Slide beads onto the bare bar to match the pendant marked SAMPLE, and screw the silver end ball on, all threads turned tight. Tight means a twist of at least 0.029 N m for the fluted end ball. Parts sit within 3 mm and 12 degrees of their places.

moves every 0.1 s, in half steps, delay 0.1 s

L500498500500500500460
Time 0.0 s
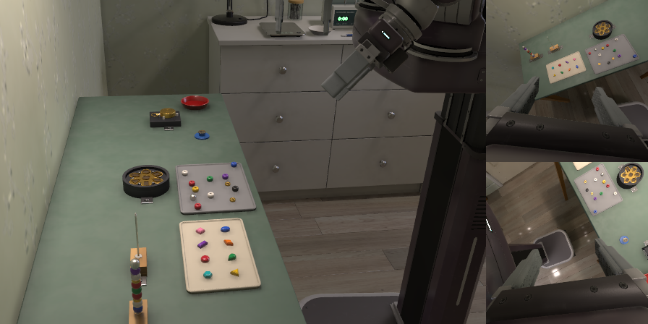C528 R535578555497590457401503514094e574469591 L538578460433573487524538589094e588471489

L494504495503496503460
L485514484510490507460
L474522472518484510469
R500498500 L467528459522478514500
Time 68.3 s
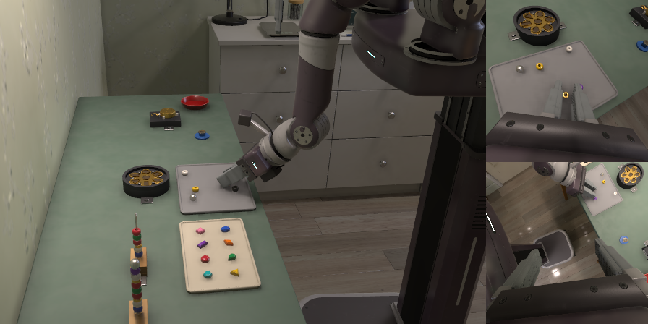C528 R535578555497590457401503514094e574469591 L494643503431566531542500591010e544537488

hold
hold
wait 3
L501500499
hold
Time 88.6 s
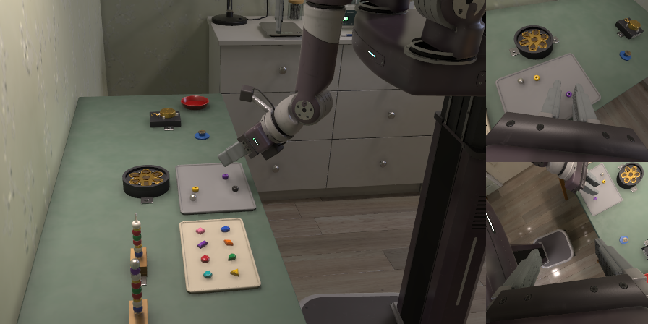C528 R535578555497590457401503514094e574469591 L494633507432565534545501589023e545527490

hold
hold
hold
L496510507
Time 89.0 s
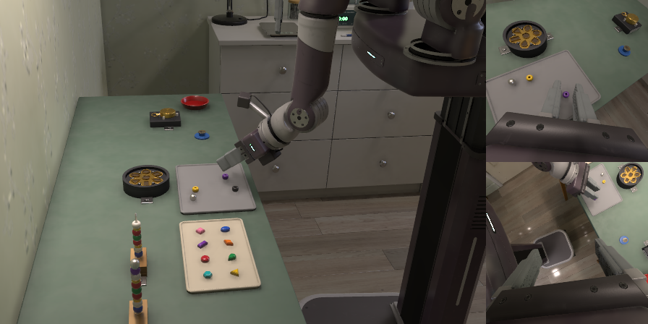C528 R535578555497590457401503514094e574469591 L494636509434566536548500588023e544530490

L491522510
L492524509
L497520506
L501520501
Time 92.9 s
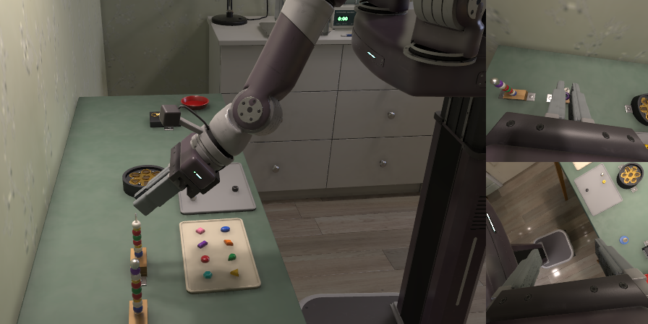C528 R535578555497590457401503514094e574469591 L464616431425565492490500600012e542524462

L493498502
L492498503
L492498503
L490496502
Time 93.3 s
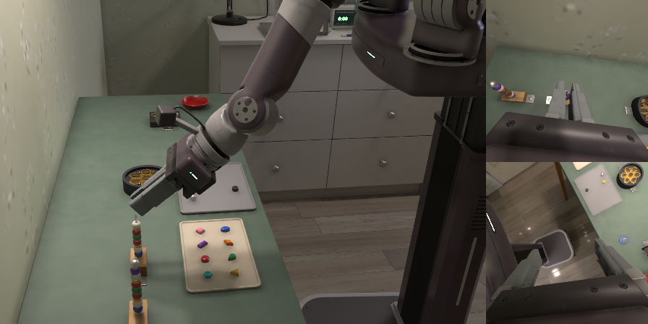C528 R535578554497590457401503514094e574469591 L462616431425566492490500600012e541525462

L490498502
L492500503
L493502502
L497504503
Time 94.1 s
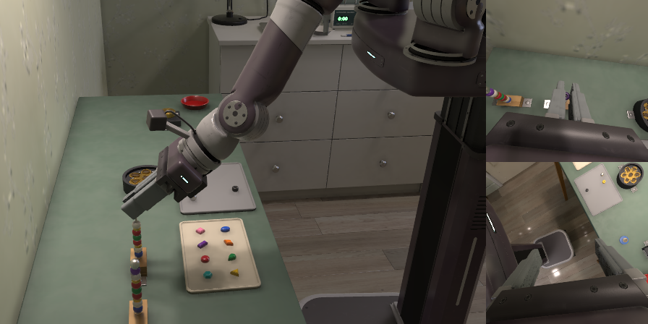C528 R535578555497590457401503514094e574469591 L459619431425565492490500600012e539528462

hold
hold
L503502503
L503508503
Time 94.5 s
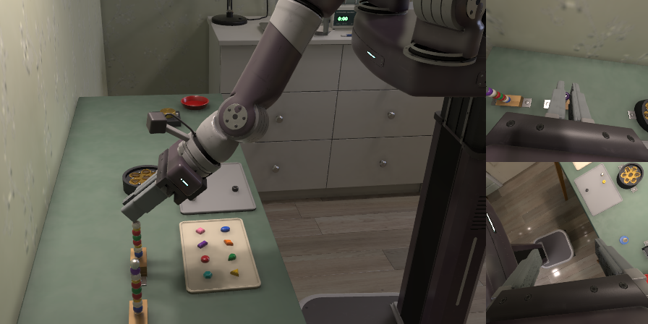C528 R535578555497590457401503514094e574469591 L459619431425565492490500600012e539528462

L501508501
L501506501500500500511
hold
hold
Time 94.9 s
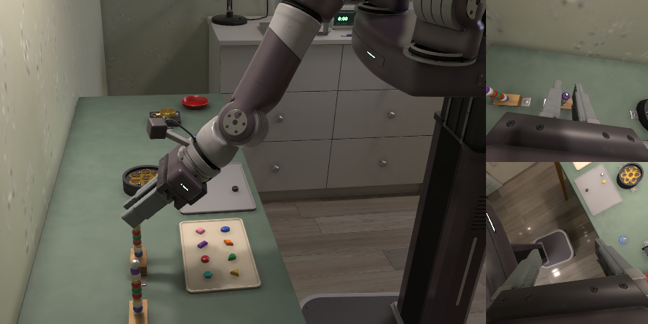C528 R535578554497590457401503514094e574469591 L459621431425566492490500600023e539530461

hold
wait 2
L523486504
L546478512500502497500
L561480534502508489500
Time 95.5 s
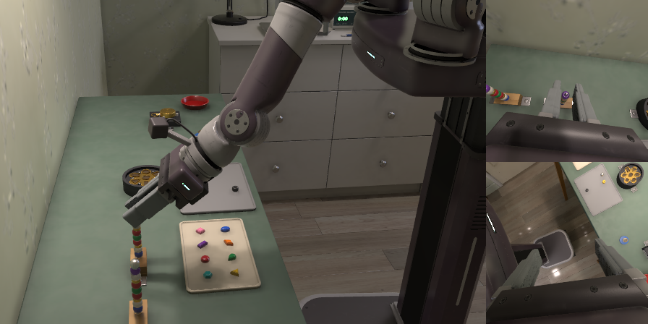C528 R535578554497590457401503514094e574469591 L462620432425566493490500600023e541526462

L566490562504514477500
L558504588506518473500
L548518602507520474500
L545522608508520473500
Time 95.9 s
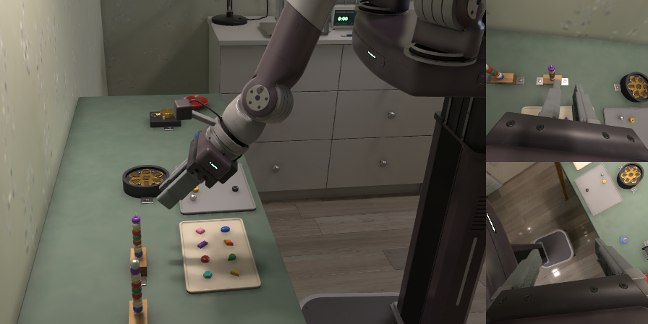C528 R535578555497590457401503514094e574469591 L474619446435576502500498600023e542516467

L547522609510520471500
L547520607508520470500
L547522607506520470500
L548522602501520469500
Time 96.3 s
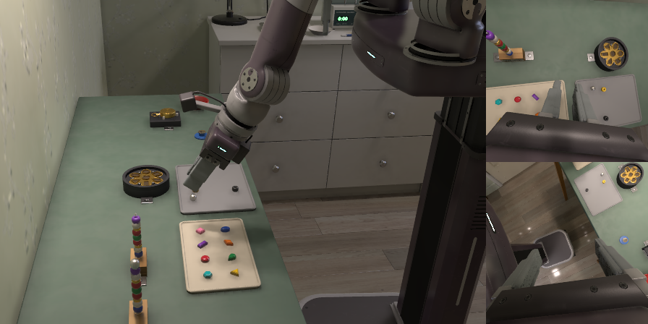C528 R535578555497590457401503514094e574469591 L483624469454588515514491599023e537511475

L548520599498518466500
L546518595493518466500
L543518584487516470500
L536516568484512472500
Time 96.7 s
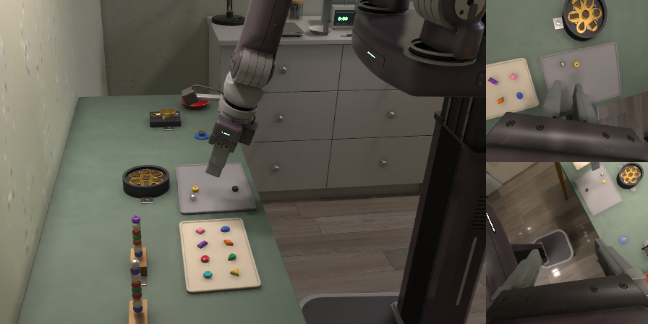C528 R535578555497590457401503514094e574469591 L491628488476595517523489597023e530509484

L528516552485510478500
L522520541485510481500
L513528525484508485500
L508530510485506489500
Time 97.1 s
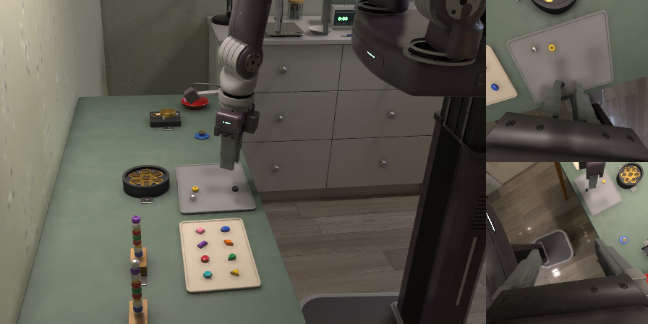C528 R535578555497590457401503514094e574469591 L497634501496600505530496595023e521511500

L504516501491502495500
hold
L501498499500500500500
L500498500
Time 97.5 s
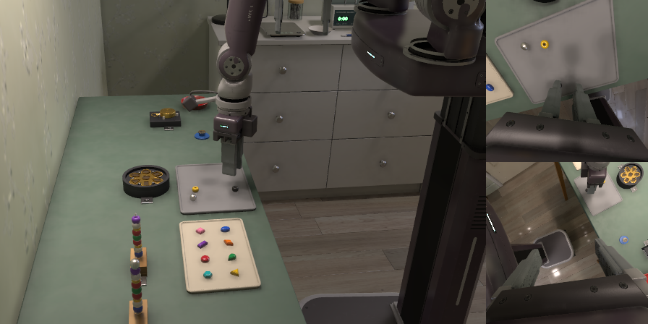C528 R535578555497590457401503514094e574469591 L498637501500600500532500595023e520514502

hold
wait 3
L501498499
hold
hold
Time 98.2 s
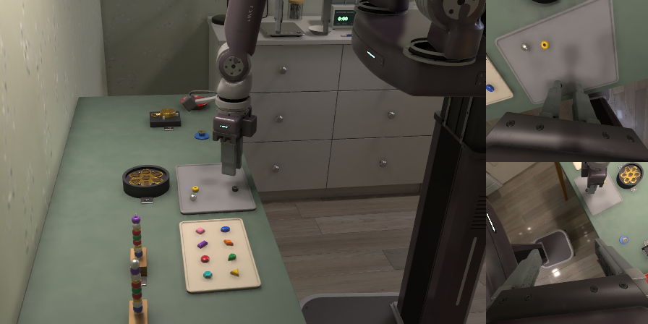C528 R535578555497590457401503514094e574469591 L498637501500600500532500595023e520514501

hold
B505504500
B516512500
B528521500
B536526500
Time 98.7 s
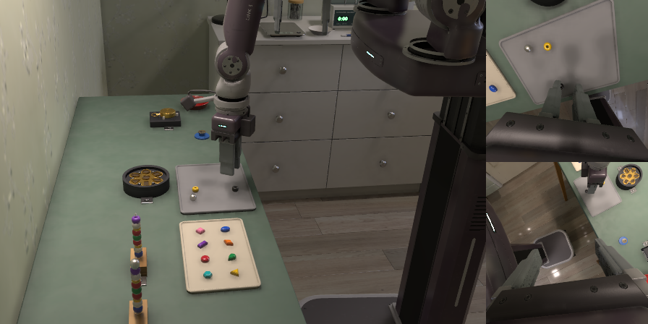C528 R532577553496590456401502514094e568469586 L495636499499600499532501595023e514514496

B538527500
B533524500
B522516500
hold
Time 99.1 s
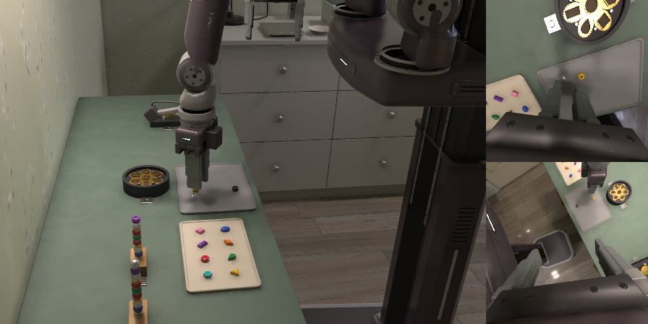C528 R515578538498590457401504514094e555469575 L478638485501600501532499595023e501514485

L513492509
hold
hold
hold
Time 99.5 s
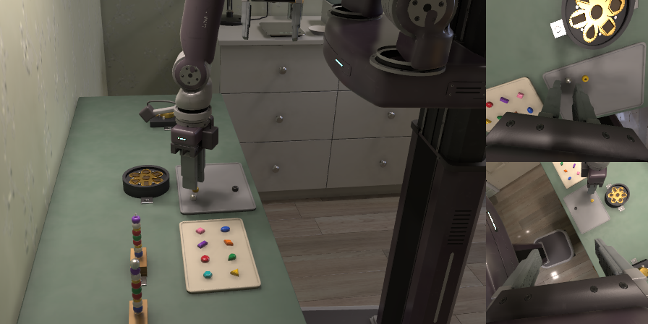C528 R517577540496590457401503514094e555469575 L480637486499600500532500595023e501514485

hold
hold
hold
hold
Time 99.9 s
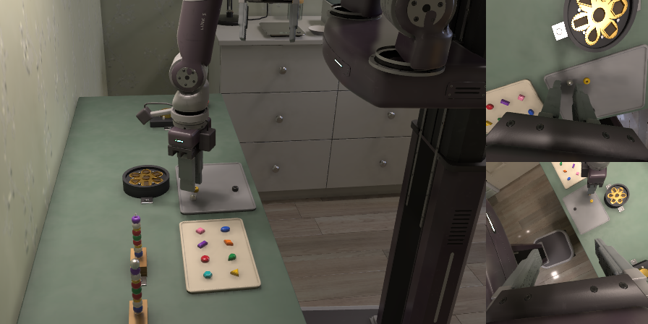C528 R515578538497590457401503514094e555469575 L479638485500600500532500595023e501514485

hold
L500500500
L500504500
L503508503
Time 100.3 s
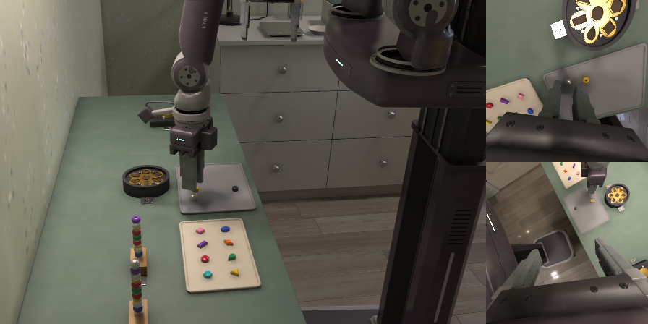C528 R516578539497590457401503514094e555469575 L479637485500600500532500595023e501514485

L504510504
L504510504
L503508503
L501508501
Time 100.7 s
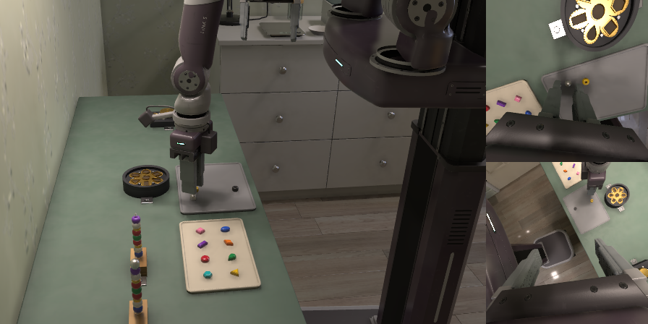C528 R516578539497590457401503514094e555469575 L479640486500600500532500595023e500516486

L501510501
L503510503
L503508503
L501508501
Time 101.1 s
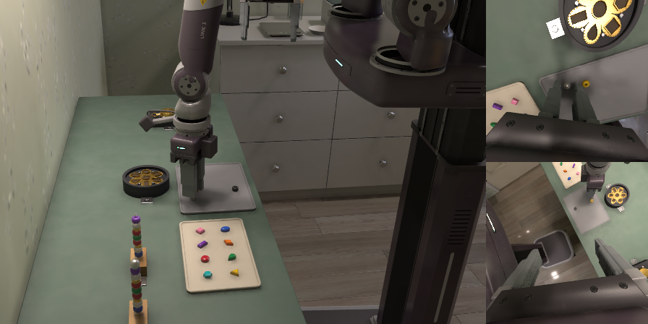C528 R516578539497590457401503514094e555469575 L479642486500600500532500595023e499518486

L501510501
L503510500
L503508500
L500508500
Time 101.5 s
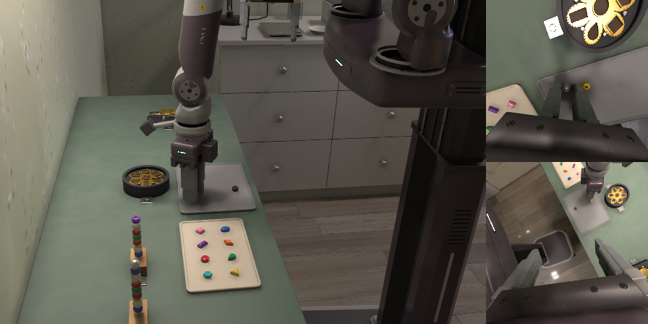C528 R516578539497590457401503514094e555469575 L479644486500600500532500595023e499520486

L500510500
L503510500
L503508500
L503498500
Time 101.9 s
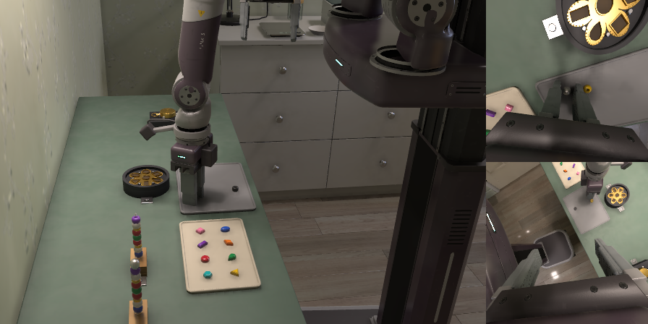C528 R516578539497590457401503514094e555469575 L479646486500600500532500595023e498522486

hold
hold
hold
hold
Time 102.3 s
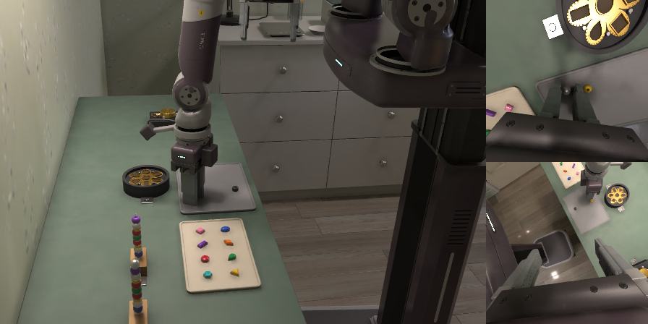C528 R516578539497590457401503514094e555469575 L479646486500600500532500595023e498522486

hold
hold
L500496500500500500477
hold
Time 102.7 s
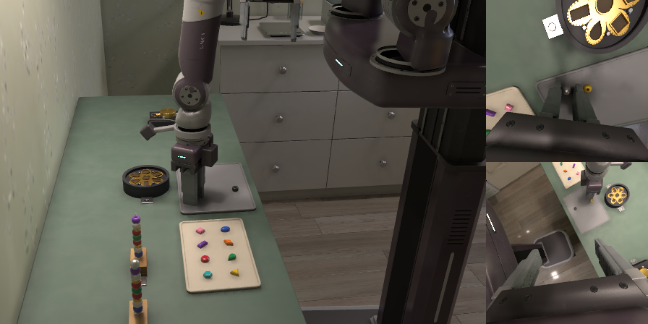C528 R516578539497590457401503514094e555469575 L479646486500600500532500595016e498522486

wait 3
L503498500
hold
hold
L501474499
L500448492
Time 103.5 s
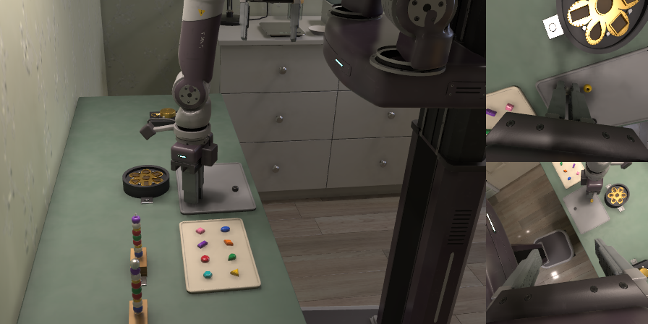C528 R516578539497590457401503514094e555469575 L479646486500600500532500595012e499520486

L493432469500496500500
L484428446500490500500
L476430425500482500500
L474440412499478499500
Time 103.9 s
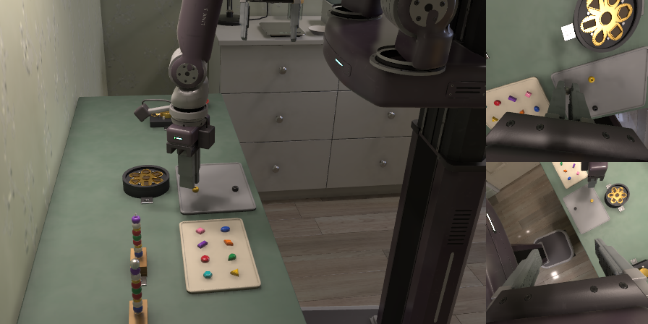C528 R516578539497590457401503514094e555469575 L477631478499600500527500596012e504508478

L471446407499476499500
L472452405499476499500
L471462404499476499500
L469474400499476501500
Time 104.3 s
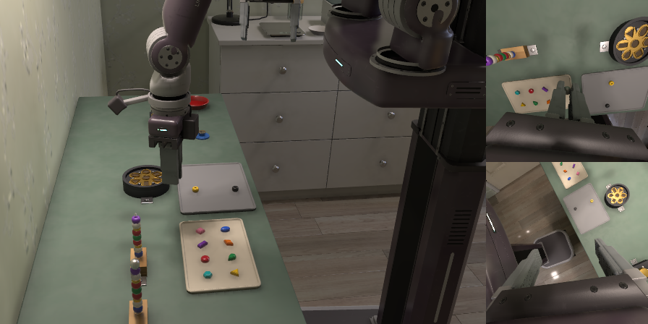C528 R516578539497590457401503514094e555469575 L471620457500600501509499600012e508505466

L469486400499476501500
L472494405499478499500
L476500425497482500500
L485502451499486501500
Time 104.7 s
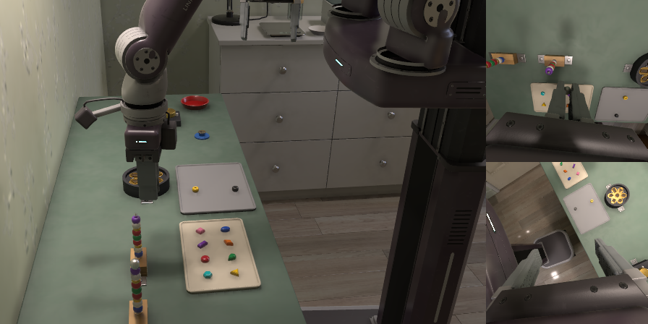C528 R516578538497590457401503514094e555469575 L465617436501600501493499600012e509511455

L493500475499492501500
hold
L501498501
hold
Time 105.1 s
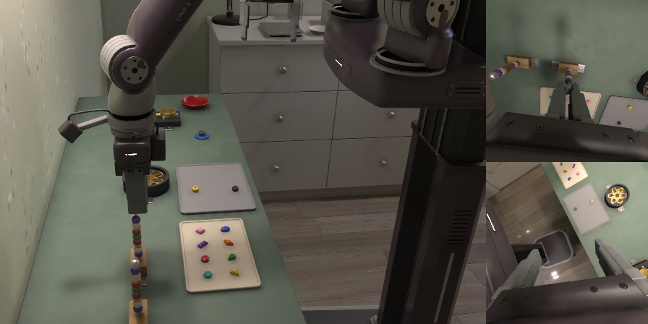C528 R516578538497590457401503514094e555469575 L463618431500600500488500599012e509513453

hold
hold
L500500503
L497502503
L496504502
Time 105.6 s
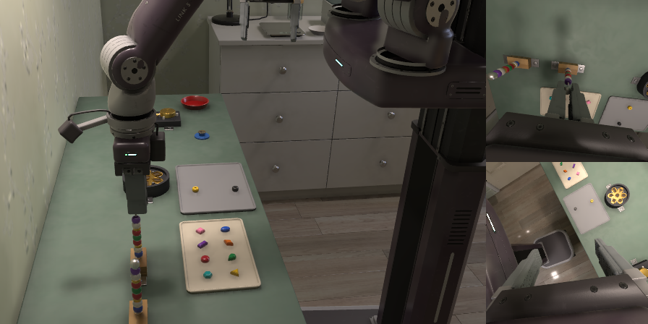C528 R516578538497590457401503514094e555469575 L463618432500600500488500599012e508513454

L497506503
L497506503
L499506501
L501506501
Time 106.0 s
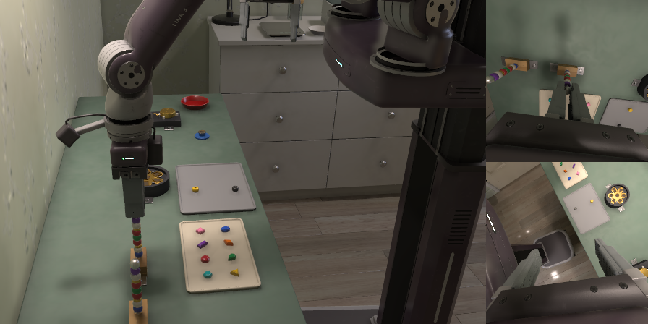C528 R516578538497590457401503514094e555469575 L462620432500600500488500599012e508515453

L503508503
L503508503
L501498501
hold
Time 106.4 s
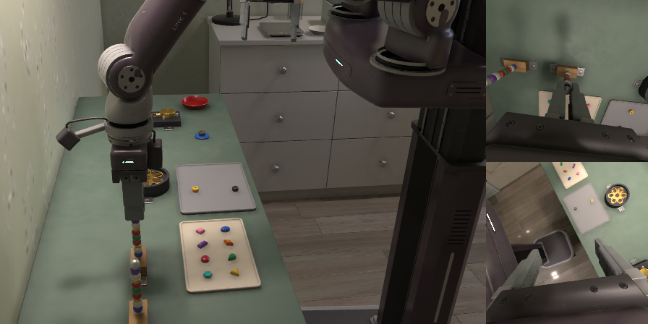C528 R516578539497590457401503514094e555469575 L462621432500600500488500599012e507516453

hold
hold
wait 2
L503498503500508500500
L503498503500546500500
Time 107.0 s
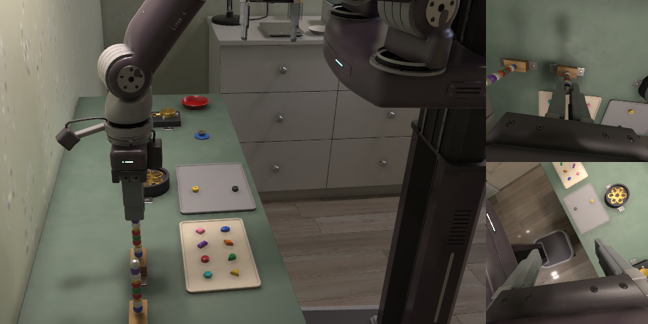C528 R516578538497590457401503514094e555469575 L462621432500600500488500599012e507516453

L501498501500586500500
L501498501500604500500
L503498500501608501500
L503498500501610501500
